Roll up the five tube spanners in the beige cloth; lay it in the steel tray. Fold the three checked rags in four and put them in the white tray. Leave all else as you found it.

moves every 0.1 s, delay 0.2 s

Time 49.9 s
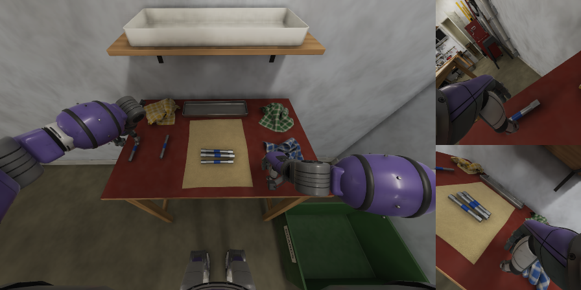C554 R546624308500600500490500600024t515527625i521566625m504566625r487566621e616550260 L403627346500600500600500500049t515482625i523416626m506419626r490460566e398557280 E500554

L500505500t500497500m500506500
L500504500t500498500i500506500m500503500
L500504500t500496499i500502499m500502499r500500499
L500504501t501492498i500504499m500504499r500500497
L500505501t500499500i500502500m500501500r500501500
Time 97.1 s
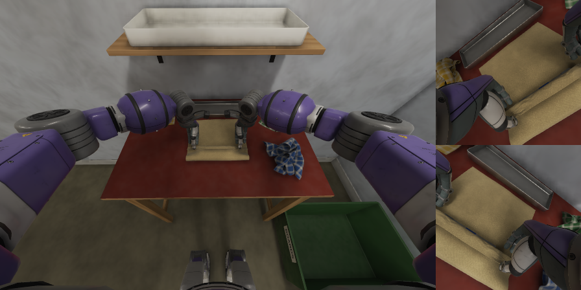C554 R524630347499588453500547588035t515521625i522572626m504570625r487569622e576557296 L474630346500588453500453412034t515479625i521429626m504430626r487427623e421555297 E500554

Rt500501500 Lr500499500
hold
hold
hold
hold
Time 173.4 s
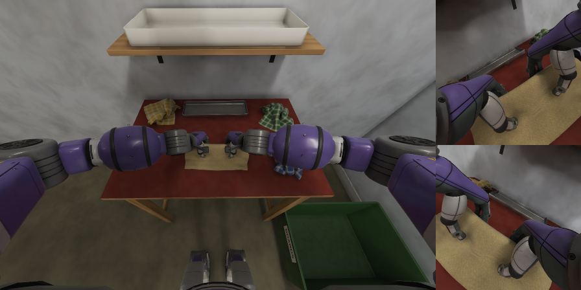C554 R512630337482598498485500599034t516521624i521568625m504571625r487569622e591562284 L485630337517598497485500401033t516476623i521430624m504426625r487428622e406562284 E500554

Ri500496500m500493499r500496500 Lt500492499i500504500m500506500r500504499
Rt500509499i500496500m500492499r500496500 Lt500493499i500504500m500506500r500504499
Rt499509498i500495499m500491498r500495500 Lt500493499i500504500r500504500
Rt499510498i500495499 Lt500493499i500504500m500507499r500504500
R500503499t499510498i500496499m500491498r500496500 Lt500493498i500504499r500504500
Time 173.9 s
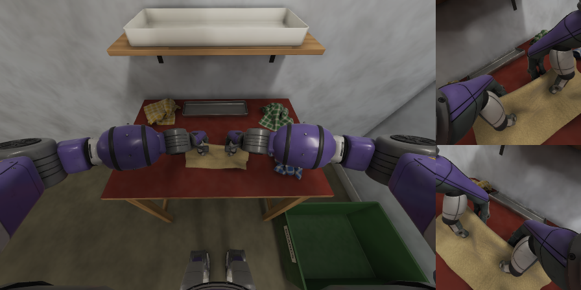C554 R512629337482598498485500599022t517527624i521561624m505567626r487562622e591561285 L485629337518598498485500401021t516469623i521436624m504430625r487434621e406562284 E500554

Ri500497500m500491498 Lt500492498i500504499m500507498
Rt500509498i500497500r500497499 Lt500492498i500504499m500507498r500503500
Rt500508498i500497500m500491498r500497500 Lm500506499
Rt500509498i500496499r500497500 Lm500506499r500503500
Rm500491498r500497500 Lt500494499i500503500m500507499
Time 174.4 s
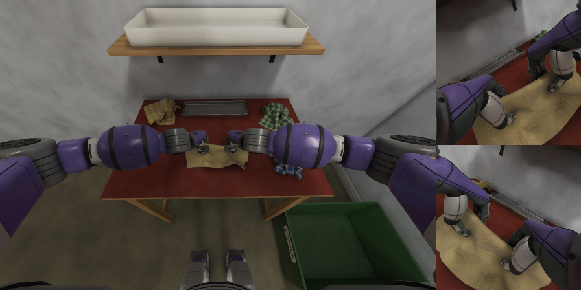C554 R512629337482598498485499599014t516531623i521556624m505563625r487558622e591561285 L485629337518598498485501401014t517466622i521441624m504433625r487438622e406562284 E500554

Rt500510497i500496499m500491498r500497499 Lt500494499r500503500
Rt500511497m500491498r501497499 Lt500493498
Lt500492498i499504499m500507498r500504500
Ri500496499m500490497r501497500 Lm500507498
hold
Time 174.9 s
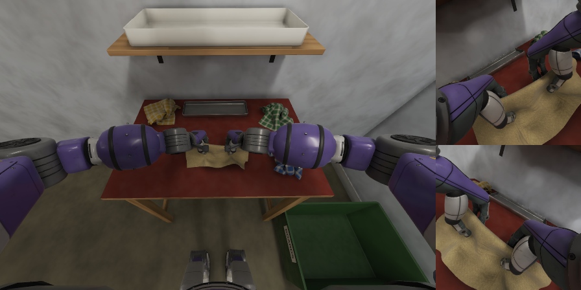C554 R512629337482598498485499599011t517531623i521554624m504562626r487555622e591561285 L485629337518598498485501401011t517465622i521442624m504435626r487440622e406562284 E500554

Rt500511497 Lm500507498
R501504498r500497499 L499504499t500492498r501504498
R501503498 L499502499
R501501498i500497499m500490497 L499500498i500504499m500507498
R501499499 L499498499t500491497r500502499
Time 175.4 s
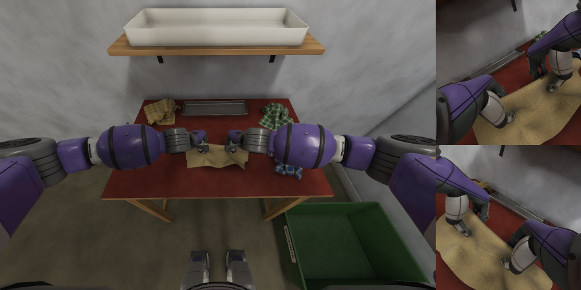C554 R512628337482598498485499599010t517532623i521552623m504561626r487554622e591561285 L485629337518598498485501401010t517465623i520443624m504436626r487442622e406562284 E500554

R501497499 L499496499m500507498
R500495500i499497499m500491497r500498500 L499494500m500507498
R500493500t499507498 L500493500t500493498i500505498
R500493500t499503500i500497500m500498500r500498500 L500493501
R500494500t499500501i500498500 L501494500
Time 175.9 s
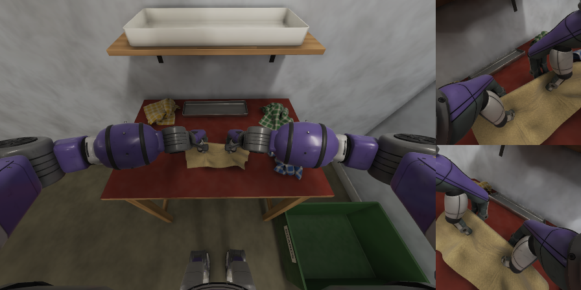C554 R512627337483598498485500599001t517537622i521553624m504552624r488551622e592560285 L485627337517598497485500401003t517461622i520443624m504443624r488444621e405561284 E500554

R500495500t499498501i500499500r500498500 L500494500t500493498i500506498m500503499
R500495500i500499500r500498500 L500493500i500505499e499494502
R500494500r500498500 L500494500m500502500e499494503
R500495500t500499501m500500501 L500495500t500497499i500504499m500501500
R500497499t500499501 L500498499t500498500i500503500r500499500
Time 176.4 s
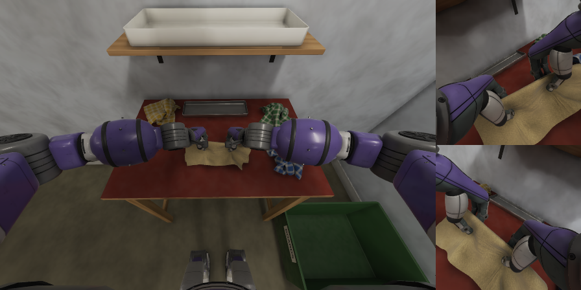C554 R512624337482598498485500599001t516536623i521552624m504551624r488549622e592559285 L485624337518598497485500401000t516459622i521445624m504445624r488444621e405559284 E500554

Rr500499500 Lt500501500i500501500
Rm500499500 Lt499502501m500500501r500499501
L500500500r500499501
Lt499502501
R500500500m500499500 Lt500502501i500499501
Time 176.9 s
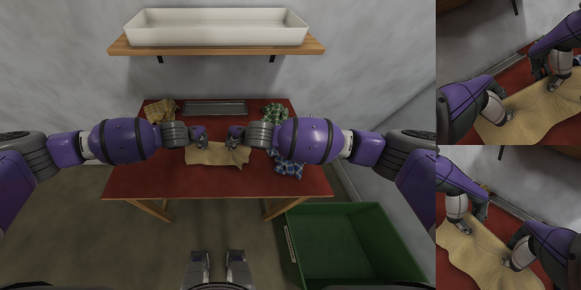C554 R512622337483598498485500599002t515534624i521552625m504551625r488547622e593558285 L485622337518598497485500401001t516462623i521445624m504445625r488443621e404558285 E500554

hold
hold
L500501499i500501500
hold
hold
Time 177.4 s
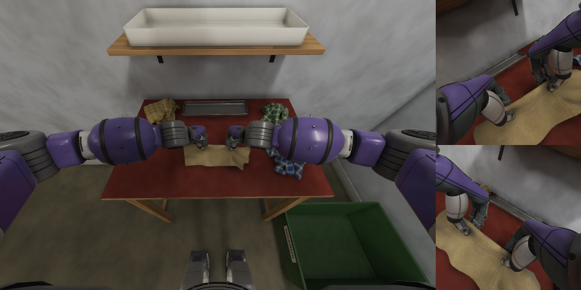C554 R512622337482598498485500599002t515534624i521552625m504550625r488547622e593558285 L485622337518598497485500401004t515464624i521444625m504445625r488443622e404558285 E500554

hold
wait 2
R500501498501500500500 L500501499501500500500
R500502497502500500500 L500502497502500500500
R500503494503500500500 L500503494503500500500
R500503493503500500500 L500503492503500500500
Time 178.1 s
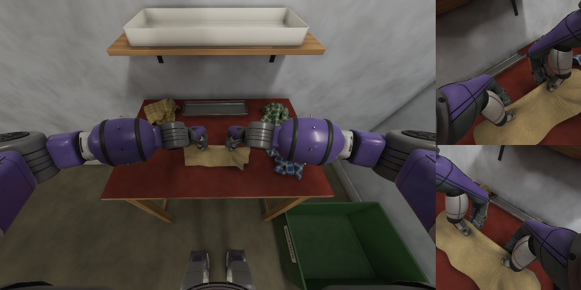C554 R512622336482598498485499599002t515534624i521552625m504550625r488547622e593558285 L485622336518598498485501401004t515464624i521445625m504445625r488443622e404558285 E500554

R500503492504500500500 L500503492504500500500
R500503492504500500500e502503495 L500504492504500500500
R500505492504500500500e502504495 L500506492504500500500
R500506492504500500500e502506494 L500506492504500500500
R500508491504500500500e502508493 L500508491504500500500
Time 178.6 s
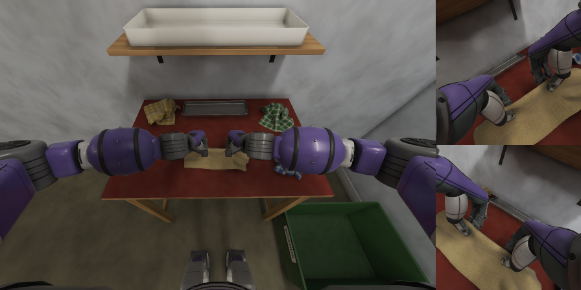C554 R512624333483598504485493599002t515534624i521552625m504550625r488547622e594561282 L485624333518598504485507401004t515464624i521445625m504445625r488443622e403561282 E500554

R500507492504500500500 L501506492504500500500
R500506493503500500500 L501506493503500500500
R500504495502500500500 L500504496502500500500
R500502498 L500502498
hold
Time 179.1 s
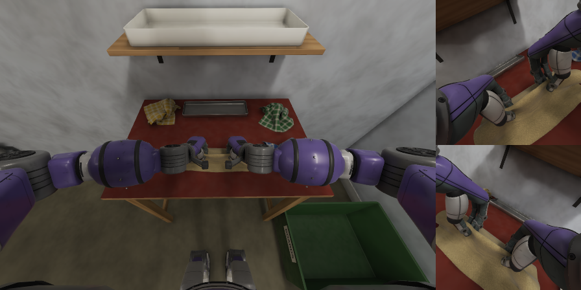C554 R512627329483598511485486598002t515534624i521552625m504550625r488547622e595564279 L485627329518598511485514402004t515464624i521445625m504445625r488443622e402565279 E500554

hold
hold
Ri500500501
Rt500498500i500504501m500504500r499506501 Lt500503500i500496500m500497500r500497500
Rt500492500i500512501m500514500r499517501 Lt500509501i500489501m500489501r500490500
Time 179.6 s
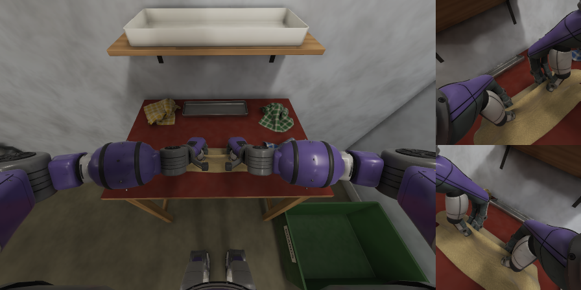C554 R512627329483598512485486598002t515534624i521552625m504550625r488547622e595565279 L485628329518598512485514402004t515464624i521445625m504445625r488443622e402565278 E500554

Rt500488500i500519500m500520500r500522501 Lt500514500i500484500m500484500
Rt500489500m500515500r500519499 Lt500512500i500486500m500486500r500489500
Rm500511500r501512499 Lr500492500
hold
Ri500501500
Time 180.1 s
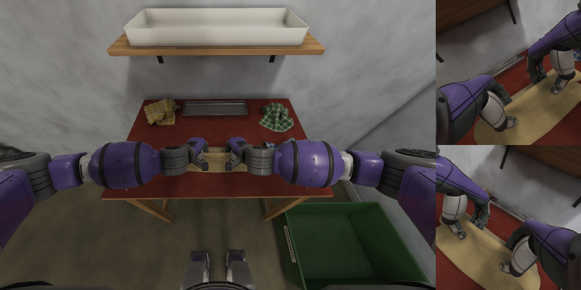C554 R512627329483598512485486598031t515523624i521570626m504569625r487569622e595565279 L485628329518598512485514402033t515477624i521430625m504429625r488431622e402565278 E500554

hold
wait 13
R500498500t500495500i500505500m500505500r500505500 L500498500t500505500i500495500m500495500r500495500
R500495500499500500500t500490500i500511500m500510500r500510500 L500495500499500500500t500510500i500490500m500490500r500490500
R500491500498500500500t500485500i500515500m500515500r500515500 L500491500498500500500t500515500i500485500m500485500r500485500
R500489500498500500500t500483500i500517500m500517500r500517500 L500489501498500500500t500518500i500483500m500483500r500483500
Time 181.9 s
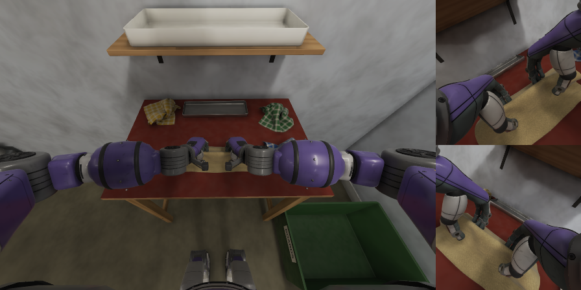C554 R512627329482598512485486598040t515519624i521574626m504575625r488575622e595565279 L485627329518598511485514402041t515481624i521425625m504425625r488425622e402565278 E500554

R501489501498500500500t500482500i500518500m500518500r500517500 L499489501498500500500t500519500i500482500m500482500r500482500
R502491501497501499500t500482499i500517499m500518500r500517500 L497491501497499501500t500518499i500483499m500482500r500485500
R504493502497502499500t500486498i500512498m500513499r500510500 L496493502t500513499i500488499m500487500r500487500
R505495503498502498500m500508500r500508499 L494495503498498502500i500493499
R507498503498502497500t500497499i500502499m500503500 L493498503498497503500
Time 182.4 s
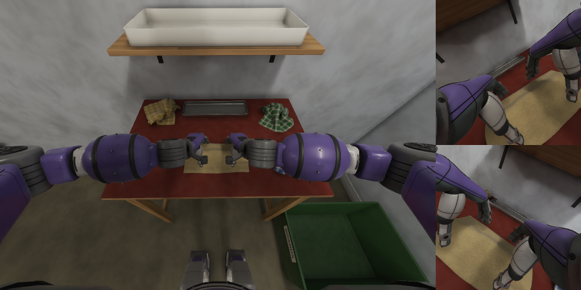C554 R512622329483598508486490598094t515493624i521602625m504601626r487601622e596562280 L485622330517598507486510402094t515508624i521398625m504398626r488399622e401562279 E500554

R508498504498502497500 L492499503498497503500
R509499504499503497500 L492500503498498503500e499494504
R509500504499503497500 L491499504498497503500
R509500503498503497500 L492499504499497503500
R509499504498503496500 L491499504499497503500
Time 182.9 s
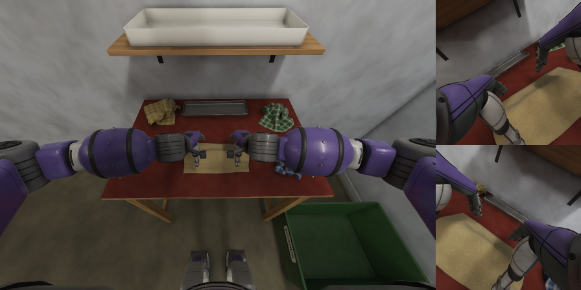C554 R516621331488599505490494599096t515488623i521602626m504606625r487606621e596560281 L480621331512599505490506401096t515512623i521394624m504394626r487394622e401560281 E500554

R508500504499503496500e499494504 L491500503498497503500
R508500504499503497500 L491500503498497504500
R508500504498503497500 L492500504499497504500
R509500503498503497500 L492501504499497503500
R509499503499503497500 L492500504498497503500
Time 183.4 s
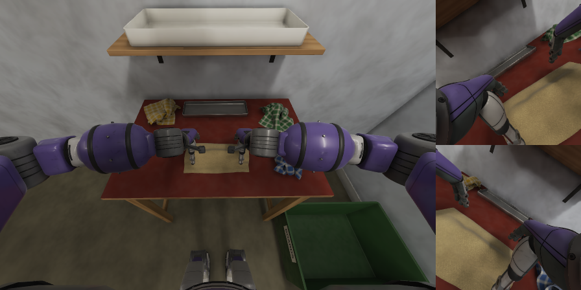C554 R521621333494600503495497600096t515488623i521602625m504606625r487606621e596558283 L476621333506600502495503400096t515512623i521394624m504394626r487394622e401558282 E500554

R508499504499503497500 L492499503498498503500
R507500504499502497500 L493499503499498503500
R505500503499501498500 L494500502499498502500
R503500501499501499500
R501500500
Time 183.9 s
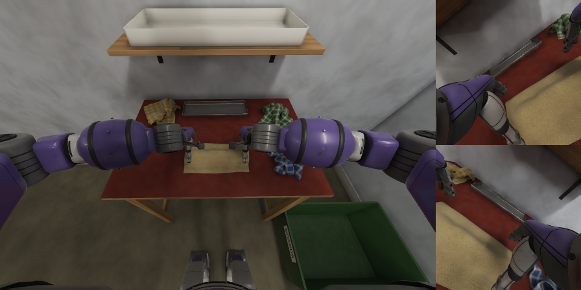C554 R526621335499600501499499600096t515488623i521602625m504606625r487606621e596557283 L471621334500600500499500400096t515512623i521394624m504394626r487394622e401557283 E500554

L500500500
hold
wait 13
R497500494500499501500 L503500494500501499500
R494501487499498502500 L506501487499502498500
R490502479499497504500 L510502479499503496500
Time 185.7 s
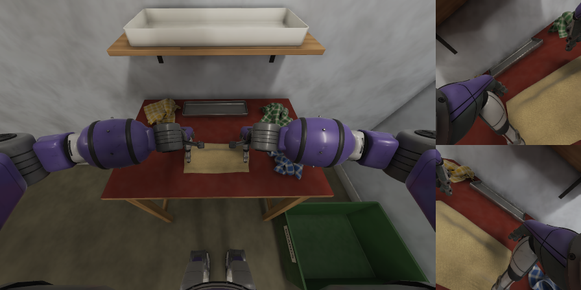C554 R526621335500600500500500600096t515488623i521602625m504606625r487606621e596557283 L471621335500600500500500400096t515512623i521394624m504394626r487394622e401557283 E500554

R487502473498496505500 L513502474498504495500e496503494
R486502470498496506500 L514502471498504494500e496503494
R486502470498495506500 L515502470498504494500
R486503471498495506500e503504495 L515503471498505494500
R486502471498496505500 L515502471498505495500
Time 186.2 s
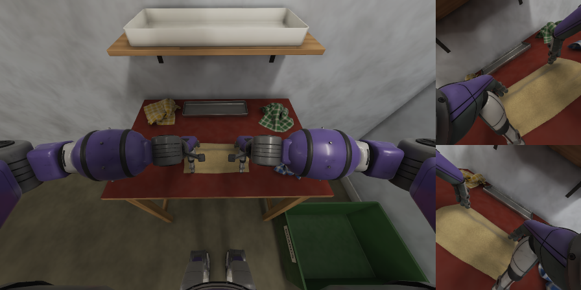C554 R520621322492600497494502600096t515488623i521602625m504606625r487606621e598559280 L477622322508600497494497400096t515512623i521394624m504394626r487394622e399559280 E500554

R486504472498496505500 L513504472498504495500
R488507474498496505500 L512507474498504495500
R492517481 L508517481
R496524487499499502500 L504524487499501498500e503510494
R498524493 L501524493
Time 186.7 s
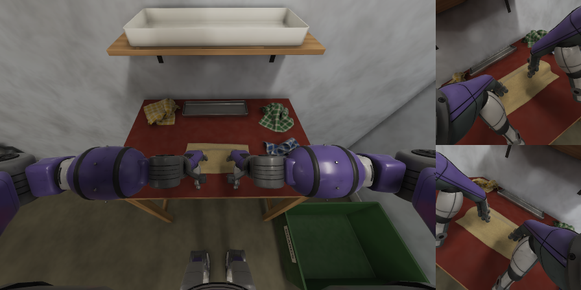C554 R512624307483598493486504599096t515488623i521602625m504606625r487606621e599562277 L485624307517598493486495401096t515512623i521394624m504394626r487394622e398563276 E500554

R500519496 L500519496
R500511498 L500511498
R500506499 L500506500
R500504500 L500504500
R500504500 L500504500
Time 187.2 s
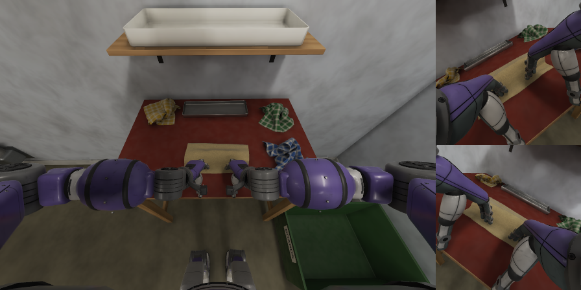C554 R512633304482598493485505599096t515488623i521602625m504606625r487606621e597568273 L485633304518598492485495401096t515512623i521394624m504394626r487394622e399567273 E500554

R500504500 L500504500
R500503500 L500503500
R500502497 L500502497
R500501494 L500502494
R500501493 L500502492
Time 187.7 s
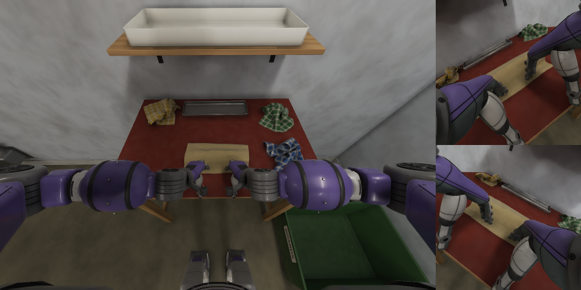C554 R512635305482598493485504599096t515488623i521603625m504607625r487606621e597568273 L485635305518598493485495401096t515512623i521394624m504394625r487394622e400568273 E500554

R501501493e501499500 L499501492
R500501492m500498500 L499501492
R500500492 L500501492m500503500
R500501492 L500501491
R501501493m499498500 L500501491m500503500
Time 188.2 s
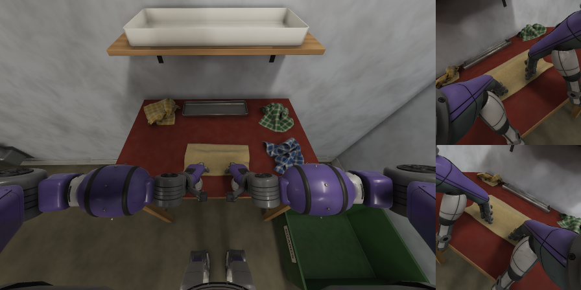C554 R512635301482598493485504599096t515488623i521603625m504608625r487606621e598569272 L485635301518598493485496401096t515512623i521394624m504392625r487394622e399569271 E500554

R500500493 L500501492m500503501
R500500492m499497501 L500501493
R500501492 L500501492
R500501493m500498501 L500501492m500504501
R500501493 L500501492
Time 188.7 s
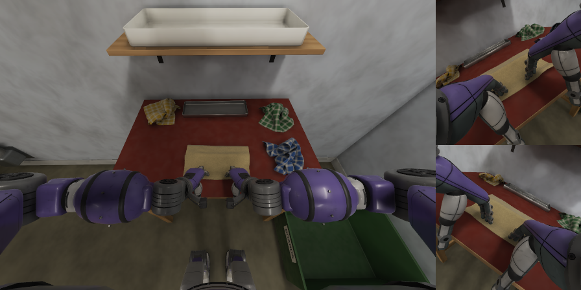C554 R512635297482598493485504599096t515488623i521603625m504606625r487606621e598570270 L485635297518598493485496401096t515512623i521394624m504392625r488394622e399570269 E500554

R500501493 L500501492
R500501492 L500501492m499504501e500499500
R500501492 L500501492
R500501493 L500501493
R500501493 L500501493
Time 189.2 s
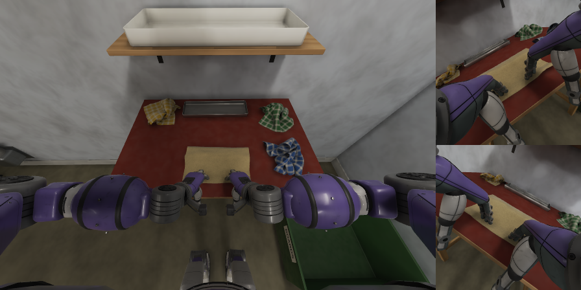C554 R512635293482598493485504599096t515488623i521603625m504606625r487606621e598571269 L485635293518598493485496401096t515512623i521394624m504394625r488394622e398571268 E500554

Rm500498501 L500501495
hold
hold
hold
hold
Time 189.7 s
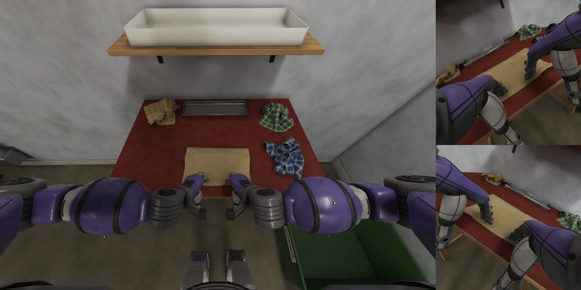C554 R512635291482598493485504599096t515488623i521603625m504607626r487606621e598572268 L485635291518598493485496401096t515512623i521394624m504394625r488394622e398571267 E500554

R500501499
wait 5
Rm501497500
hold
hold
Rm500498500 Lm500503500
hold
hold
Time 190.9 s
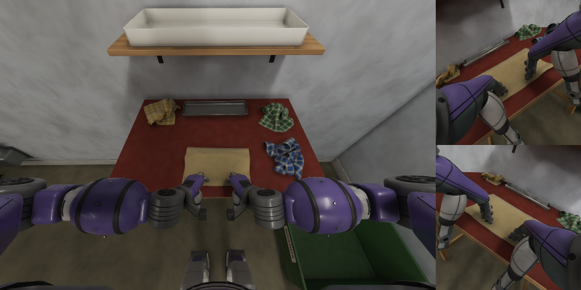C554 R512635291482598493486504599096t515488623i521604625m505606625r487606621e598572268 L485635291518598493485496401096t515512623i521394624m504394625r488394622e398571267 E500554

Rm499499500
Rm499499501 L500501500
Lm500502501
Rm499499501
hold
Rm499500500
hold
hold
hold
Rm499501500 Lm500502501
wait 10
Rm500501500
Lm500501501
hold
hold
hold
Rm500501501 Lm501501500
hold
hold
Lm500501500
hold
